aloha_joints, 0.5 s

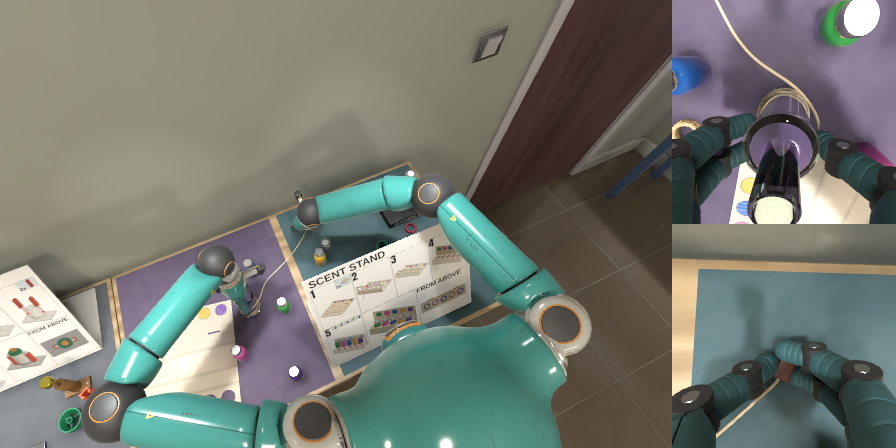R joints 118 17 -107 65 87 -56 163, 614 74 25, 41 0 -91, 10 -99 4, 2, tips 0 -13 145, 12 2 144, -12 11 147. L joints 86 87 -66 117 -85 84 -128, 432 308 92, -1 1 -100, -100 -3 1, 40, tips 0 29 145, 12 -28 146, -12 -29 147. Torso joints 435. Base. Camera 51 173 1022, 46 -16 -87, -38 -92 -3
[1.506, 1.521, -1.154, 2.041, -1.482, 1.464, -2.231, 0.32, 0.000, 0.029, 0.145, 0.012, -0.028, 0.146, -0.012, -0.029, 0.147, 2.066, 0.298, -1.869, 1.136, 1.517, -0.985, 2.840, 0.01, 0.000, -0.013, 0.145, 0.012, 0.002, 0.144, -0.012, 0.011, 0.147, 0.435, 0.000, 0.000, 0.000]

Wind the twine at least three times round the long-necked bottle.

[1.505, 1.519, -1.155, 2.039, -1.483, 1.464, -2.232, 0.39, 0.000, 0.034, 0.145, 0.012, -0.033, 0.146, -0.012, -0.034, 0.147, 2.067, 0.299, -1.869, 1.137, 1.517, -0.986, 2.839, 0.09, 0.000, -0.018, 0.145, 0.012, 0.008, 0.145, -0.012, 0.016, 0.147, 0.435, 0.000, 0.000, 0.000]
